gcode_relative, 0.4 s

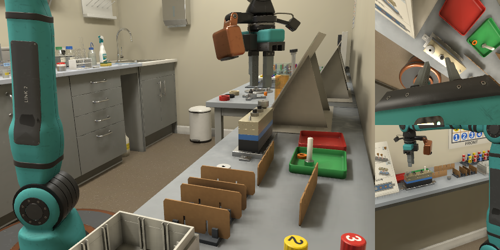R 486 405 151, 0 0 -100, 97 -26 1, 38. Camera 952 -253 244, -73 64 -24, 67 74 -4

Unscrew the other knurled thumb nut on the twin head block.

G91 G1 X-3.9 Y8.7 Z-43.3 A-0.2 B-0.3 C-5.2 S37.9
